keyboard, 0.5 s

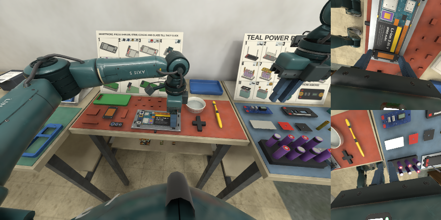R 339 223 296, 0 100 -1, 100 0 -8, 15. L 32 352 343, 1 100 0, 8 0 100, 73. Base. Camera 385, 0 68 73, 100 0 0

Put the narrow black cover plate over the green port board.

L> f4 x2
